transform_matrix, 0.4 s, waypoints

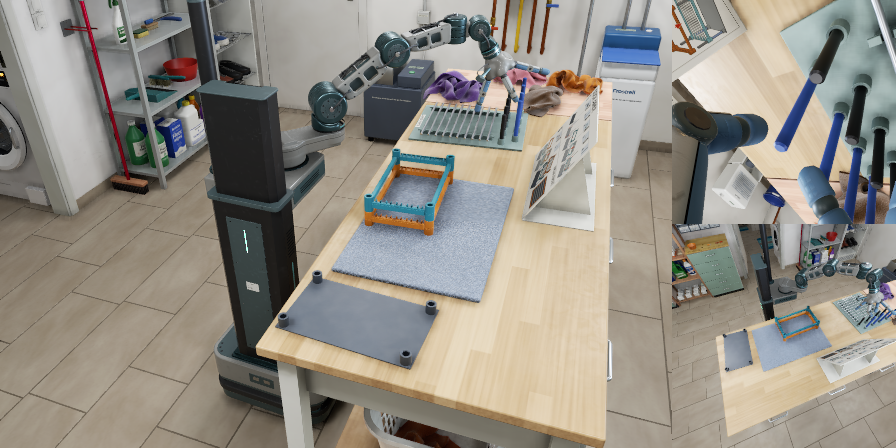R 521 -641 1064, 18 -48 -86, 94 35 0, 40, tips 0 -30 157, 124 0 138, 0 29 157, -124 0 138. Base. Camera -1458 -893 1812, 76 36 -55, 40 -91 -4
matrix: -0.302 0.936 0.180 0.521 0.804 0.352 -0.480 -0.641 -0.513 -0.001 -0.859 1.064; gripper: 0.040; thumb: 0.000 -0.030 0.157; index: 0.124 0.000 0.138; middle: 0.000 0.029 0.157; ring: -0.124 0.000 0.138
base: 0.000 0.000 0.000

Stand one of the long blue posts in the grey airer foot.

matrix: -0.303 0.936 0.180 0.527 0.803 0.352 -0.481 -0.648 -0.513 -0.001 -0.858 1.041; gripper: 0.030; thumb: 0.000 -0.025 0.157; middle: 0.000 0.025 0.157; ring: -0.125 0.000 0.138
